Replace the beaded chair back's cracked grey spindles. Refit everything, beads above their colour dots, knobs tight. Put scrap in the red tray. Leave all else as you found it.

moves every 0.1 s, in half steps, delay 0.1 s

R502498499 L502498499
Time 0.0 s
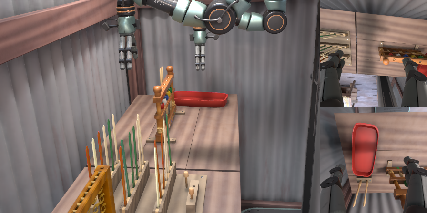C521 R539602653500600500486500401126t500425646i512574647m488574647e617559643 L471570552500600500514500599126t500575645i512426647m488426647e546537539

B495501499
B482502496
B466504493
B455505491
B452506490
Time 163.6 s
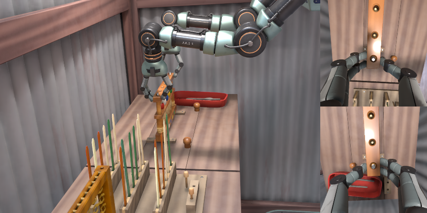C521 R504608636495598479401498517023t500480645i512519646m488519646e586555638 L491608563502598521598502482023t500520645i512480647m488480646e568555533

R504510499 L502506500
L502508500
hold
R502504500 L502502500
L502500500
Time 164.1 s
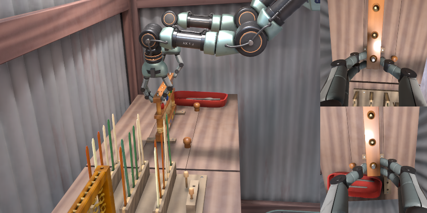C521 R504608636494598479401498517022t500480645i512519646m488519646e586554638 L491608563502598522598502482022t500520645i512480646m488480646e567555533

hold
R504502499
hold
hold
R502498500 L502498500
hold
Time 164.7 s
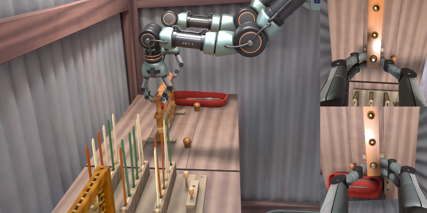C521 R504608636494598479401498517022t500480645i512519646m488519646e586555638 L491608563502598522598502482022t500520645i512480646m488480646e567555533

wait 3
Rt500520492i500482493
hold
hold
R502500499500502500500t500514495i500487496m500489497 Lt500485495i500513496m500512497
R502502499t500504499i500496499m500497499 L502500499t500496499i500504499m500503499
Rt500499500i500501500m500501500 Lt500501500i500499500m500499500
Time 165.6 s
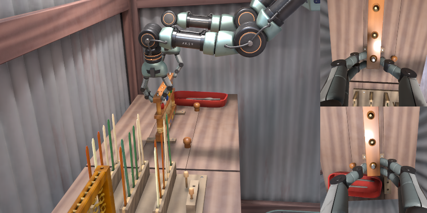C521 R504608636495598479402498518023t500479645i512519646m488519646e586555638 L491608563502598522598502482023t500520645i512480647m488480647e568555533

R504502499500498500500t500498500i500502500m500502500 Lt500502500i500498500m500498500
R504498501502498499500t500497500i500503500m500503500 L502496499498498500500t500503500i500497500m500497500
R503490503507498498500t500496500i500505500m500504500 L503488497494498501500t500504500i500496500m500496500
R503476505513494497500t500493500i500508500m500507500 L501476494487494503500t500508500i500493500m500493500
R504466507519486496500i500506500 L502466490481486502500i500495500m500495500
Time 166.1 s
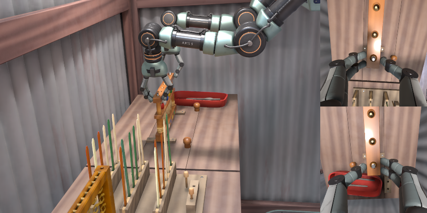C521 R504607637496598482401499516032t500475645i512524647m488524646e585554636 L491607563502598518599501483032t500524646i512475647m488475647e568555534

R504460507521480497500 L500460490479480501500
R504462507521476497500 L498462489480476499500
R502470507516470500500 L499468494484472498500
R503482505510464500500 L501480494490466500500
R503492503504442499500 L503490497494444499500
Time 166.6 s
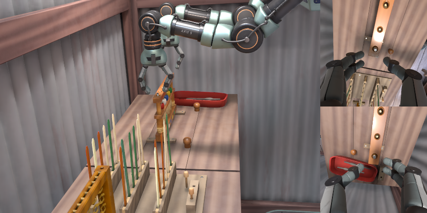C521 R504599639500600499400499493042t500470645i512529647m488529647e583552632 L490598560500600502600500506042t500530646i512471647m488471647e567552539

R502496499502416500500 L502496499498420500500
R502498499500404500500 L502498500500410500500
R504498499500404500500 L504498501500408500500
R502496500500402500500 L502498500500406500500
R502498499500402500500 L502498499500406500500
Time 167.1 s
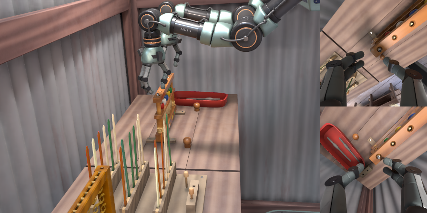C521 R504598639500600500428500430042t500470645i512529647m488529647e583552632 L490598560500600500575500566042t500530646i512471647m488471647e566552539

R502498499500404500500 L502498499500408500500
R504500499500404500500 L504498499500408500500
R504498501500402500500 L504498501500408500500
R504498501500406500500 L504498499500410500500
R512496503500428500500 L510496494500430502500
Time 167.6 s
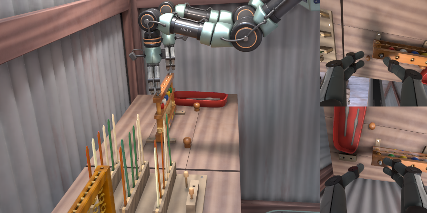C521 R505598639500600500511500401042t500470645i512529647m488529647e583552632 L490598560500600500498500600042t500530646i512471647m488471647e566552539

R524494504500452500500 L520494486500454502500
R541492508500464500500 L534492477500466500500
R556492514500466500500 L547494468500468500500
R566502516500466500500 L556504464500468500500
R563518511500466500500 L555518466500470500500
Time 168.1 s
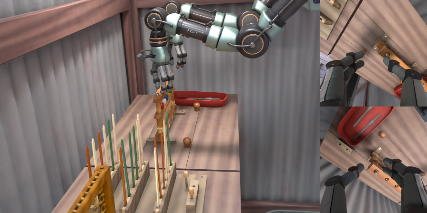C521 R512597641500600500557500418042t500470645i512529647m488529647e590558631 L497597555500600500452500588042t500530646i512471647m488471647e573558537

R552540506500466500500 L547540476500468498500
R539560499500466500500 L536560486500468498500
R528572494500468500500 L528574494500468500500
R525582492500466498500 L527584498500468500500
R524582493500466500500 L527584500500468500500
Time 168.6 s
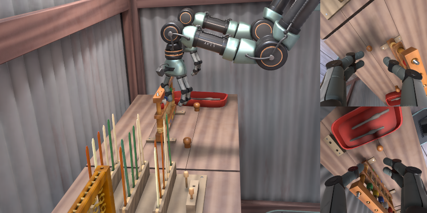C521 R525612642500600500582500443042t500470645i512529647m488529647e604568630 L509612550500600501426500567042t500530646i512471647m488471647e587568533

R525582492500468500500 L527582500500470500500
R522572493500474500500 L522572501500476500500
R518562494500482502500 L520564501500482500500
R514544495500490502500 L515544499500490502500
R509526496 L509524498
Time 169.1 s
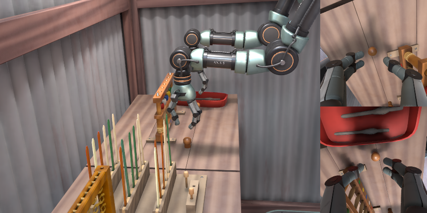C521 R531632641500600500593500464042t500470645i512529647m488529647e610571630 L515632550500600500412500548042t500530646i512471647m488471647e593571532

L504510501500500500500
hold
R502498500 L502498500
R502498500
hold
hold
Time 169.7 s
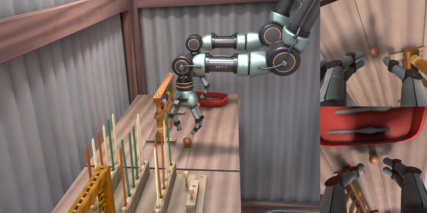C521 R531635640500600500594500465042t500470645i512529647m488529647e610571630 L515635550500600500412500548042t500530646i512471647m488471647e593571532

hold
R500498502
hold
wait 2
R502506499 L502506500
R502516499502500500500 L501516502
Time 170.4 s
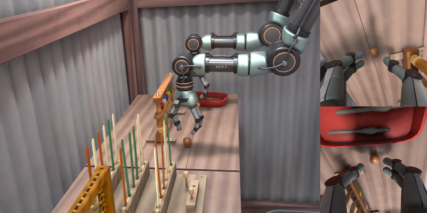C521 R531635641500600500594500465042t500470645i512529647m488529647e610571630 L515635550500600500412500548042t500530646i512471647m488471647e593571532

R502528499 L499528504
R501536496 L499536504
R500536498500502500500 L501534502
R502530499 L502530500
R504520499 L502520500
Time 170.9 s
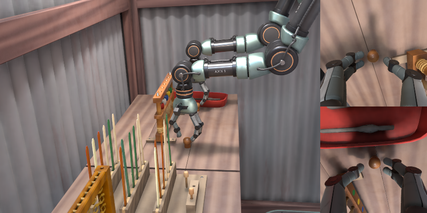C521 R531643640500600500593500464042t500470645i512529647m488529647e609571630 L515643551500600500412500548042t500530646i512471647m488471647e591570532

R502510499 L502512500
R502502500
R502500500
hold
hold
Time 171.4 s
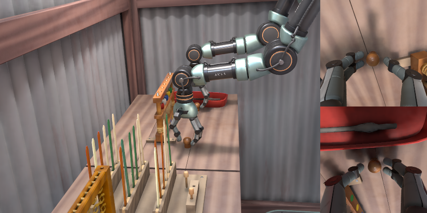C521 R531646640500600500593500464042t500470645i512529647m488529647e609570630 L515646551500600500412500548042t500530646i512471647m488471647e590570532

Rt500504500i500495500m500496500 Lt500496500i500505500m500505500
Rt500505500m500495500 Lt500495500i500506500
Rt500505500i500495500m500495500 Lt500495500m500505500
Rt500505500i500495500m500495500 Lt500495500i500506500m500505500
Rt500505500i500495500m500495500 Lt500495500i500506500m500505500
Rt500505500i500495500m500495500 Lt500495500i500506500m500505500
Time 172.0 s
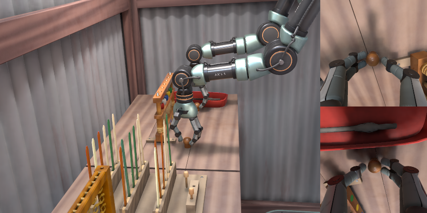C521 R531646640500600500593500464031t500476645i512523647m488523647e609570630 L515646551500600500412500548030t500525646i512477647m488477647e590570532

Rt500505500i500494500m500495500 Lt500495500i500506500m500505500
Rt500499500i500499500m500495500 Lt500500499i500501500m500506500
Rt500503499i500497499m500498499 Lt500495498i500504498m500504498
Rt500509497i500494498m500495498 Lt500490496i500508497m500506497
Rt500514495i500491497m500492497 Lt500489496
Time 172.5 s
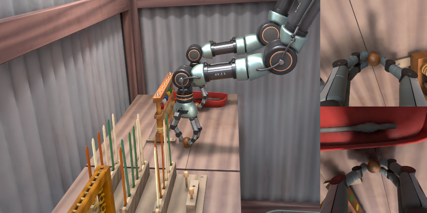C521 R531646640500600500593500464024t500478646i512519647m488519647e609570630 L515646551500600500412500548023t500522645i512482647m488482647e590570532

Rt500514495i500490497 Lt500490497
R502496500i500489496m500490496
R502490500m500490497 L502490499m500506498
R500482500 L502482499
R498466500 L500466500
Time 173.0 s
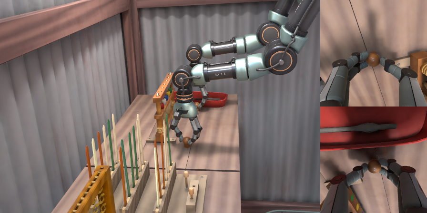C521 R531645640500600500593500464021t500480645i512519647m488519646e609570630 L515645551500600500412500548022t500521645i512482647m488481646e591570532

R493448502 L496448499
R486432505 L493430496t500490497i500508497m500507498
R480418506 L489418493500502500500
R475410508 L485410492
R475410508 L481410493t500488496i500509497m500508497
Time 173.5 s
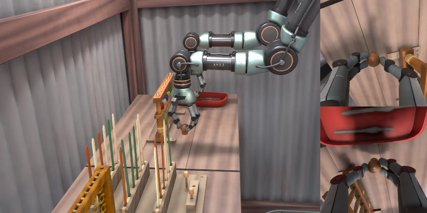C521 R528630641500600500593501464021t500480645i512519647m488519646e607570630 L513630550500600500413500548022t500521645i512482647m488481646e591570532

R473406510 L474404498t500487496i500510497m500509497
R475410508 L473410502
R474414506500498500500 L470414505
R473420502500496500500 L467422511
R466432494500494500500 L464434520500498502500
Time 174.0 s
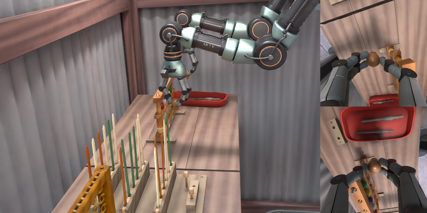C521 R520606644500600500593500464021t500480645i512519647m488519646e598564632 L506606550500600500413500549021t500520645i512482647m488481646e582565534

R461450482500492500500 L466450531500496500500
R457470473500490500500 L467468543500494500500
R454480468500490500500 L465480551500494500500
R460490470500490500500 L470490546500494500500
R469496476500492500500 L477496536500496502500
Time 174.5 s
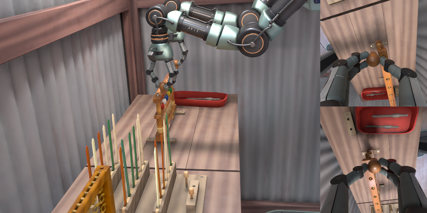C521 R509595638500600500596500472021t500480645i512519647m488519646e586555630 L495595560500600500411500545021t500520645i512482647m488481646e571555540

R481502483500494500500 L488502524
R492506490 L495506513
R499506496500498502500 L499506504
R500502498 L502504500
L502500499500498500500
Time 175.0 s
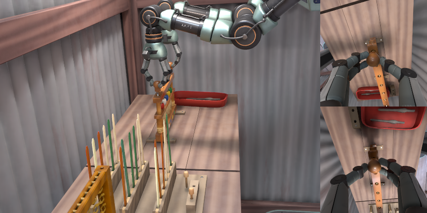C521 R503596635500600500597500476021t500480645i512519647m488519646e582550628 L491596566499600500410500544021t500520645i512482647m488481646e567551543

hold
hold
L504498499
hold
hold
hold
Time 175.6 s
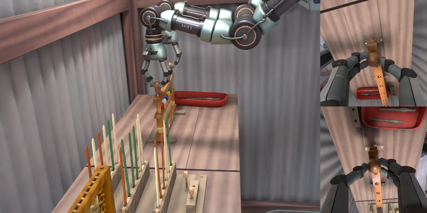C521 R503596635500600500597500477021t500480645i512519647m488519646e582550628 L491596566500600500410500543021t500520645i512482647m488481646e567551543

R504500499
hold
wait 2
L500500498
R502500499500502500500 L499502498
R502504500 L499504496
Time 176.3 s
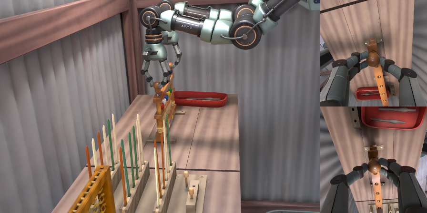C521 R503596634500600500597500476021t500480645i512519647m488519646e582551628 L491596565500600500410500543021t500520645i512482647m488481646e567551543

R502506500 L501506496
R502506500 L502508499
R504508499 L502508500502500500500
R504508499 L502506500
R502506499 L502504499
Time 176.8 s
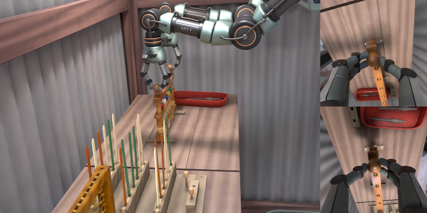C521 R503599635500600500597500476021t500480645i512518646m488518646e583551629 L491599565500600500410500543021t500520645i512482647m488481646e567551542

R502502499 L502502499500500500500
hold
hold
R504502499500544500500 L502502499500544500500
R504502499500588500500 L502502499500588500500
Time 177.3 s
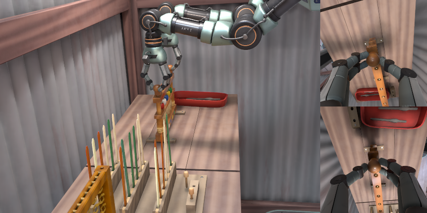C521 R503599635500600500596500472021t500480645i512518646m488518646e582551629 L491599565500600500411500546021t500520645i512482647m488481646e567551542

R502502499500606500500 L502502499500606500500
R502502499500608500500 L502502499500606500500
R503502497500608500500 L502502499500606500500
R503502497498606500500 L500502498500608500500
R503502497498606500500 L500502498500608500500
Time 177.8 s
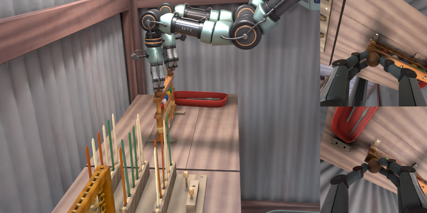C521 R504599635500600500522500402021t500480645i512518646m488518646e583551629 L491599565500600500497500600021t500520645i512482647m488481646e567551542

R503502497500610500500 L501502496500610502500
R503502497500608500500 L501502496500608502500
R503502497500608500500 L500502498500608500500
R501502496500608500500 L500502498500608500500
R501502496500608500500 L500502498500608500500
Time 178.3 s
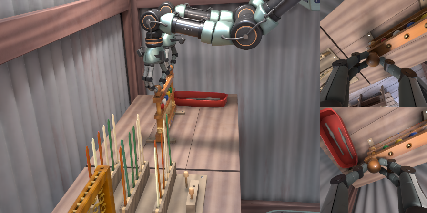C521 R504599635500600500437500422021t500480645i512518646m488518646e583551629 L491599565500600500577500564021t500520645i512482647m488481646e567551542

R501502496498606500500 L500502498500608500500
R501502496498608500500 L500502498500608500500
R500502498500606500500i500491498 L500502498500606500500
R500502498500608500500 L500502498500608500500
R500502498500608500500 L500502500500608500500
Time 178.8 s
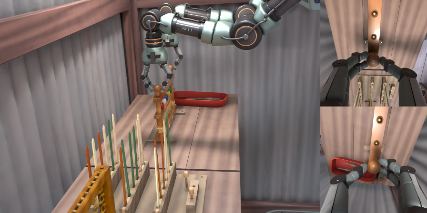C521 R504599635500600500402500520021t500480645i512518647m488518646e583551629 L491599565500600501592500461021t500520645i512482647m488482646e567551542

R500502498500608500500 L500502500500608502500
R500502498500608500500 L500502500500608502500
R500502498500610500500 L500502500500610500500
R502502500500606500500 L500502500500606500500
R502502500500606500500 L502502500500606500500
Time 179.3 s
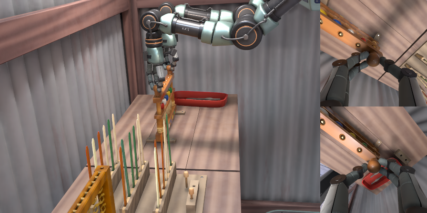C521 R504599634500600500464500593021t500480645i512518647m488518646e583551629 L491599565500600501518501402021t500520645i512482647m488482646e567551542

R502502500500608500500 L501502502500608500500
R502502500500608500500 L501502502500608500500
R502502500500608500500 L502502500500608502500
R504502501500608500500 L504502501500608502500
R504502501500606500500 L504502501500606500500
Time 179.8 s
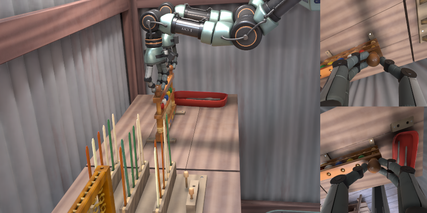C521 R504599634500600500559500581021t500480645i512518647m488518646e583551629 L491599565499600500427500432021t500520645i512482647m488482646e567551542

R504502499500606500500 L504502501498608500500
R504502499500608500500 L504502501498610500500
R506502499498602500500 L504502501500602500500
R506502499498564500500 L504502501500562500500
L504502501500524500500
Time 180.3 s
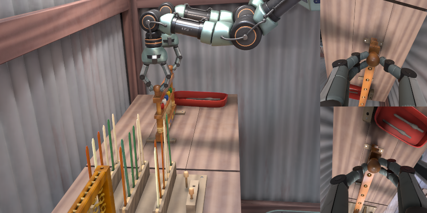C521 R503599635499600500599501511021t500480645i512518647m488518646e583551629 L491599565500600500400500508021t500520645i512482647m488482646e567551542

R504502499500504498500
hold
hold
L502498500
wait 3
Rt500511496i500492497m500492497 L504500499500498500500t500489496m500507498
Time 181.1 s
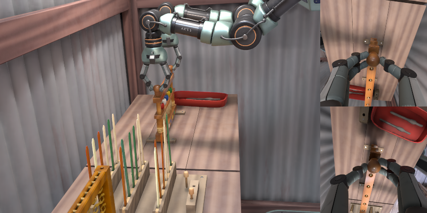C521 R503599635500600500600500507021t500480645i512518647m488518646e583551629 L491599565500600500401500513021t500520645i512482647m488481646e567551542

R506502499500498500500t500505499i500497499m500497499 L506502499t500495499i500504499m500503500
R506502499500496500500t500499500i500501500m500501500 L506502499500496500500t500501500i500499500m500499500
R506502499500490500500t500498500i500502500m500502500 L504502499500490500500t500502500i500498500m500498500
R504502499500454500500t500497500i500503500m500503500 L504502501500454500500t500503500i500497500m500497500
R504502499500416500500t500497500i500504500m500504500 L504500501500416500500t500503500i500496500m500496500
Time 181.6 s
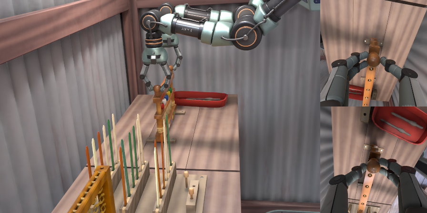C521 R504599635500600500599500515026t500477646i512520647m488519646e583551629 L491600565500600500400500504026t500523646i512481647m488480646e567551542

R504498499500398500500 L504498499500398500500
R502496499500394500500t500499500i500504500m500503500 L502496499500394500500i500496500
R502496499500394500500i500502500 L502496499502394500500
R502498499500392500500 L502498499502392500500m500499500
R502498499500394500500 L502498499500394500500
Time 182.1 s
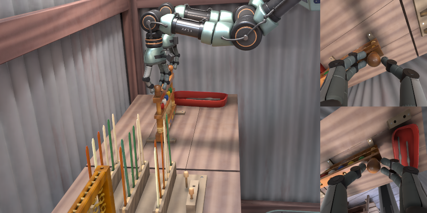C521 R504600634500600500537500593032t500475646i512524647m488524646e583551629 L491600565500600501446500416032t500525646i512475647m488476646e568552542

R502498500500392500500 L502498500500392500500
R502498500500392500500 L502496500500392500500
R504498501500396500500 L504498499500396500500
R504498499500394502500 L502498499500394500500
R504498499500392500500 L502498499500392500500
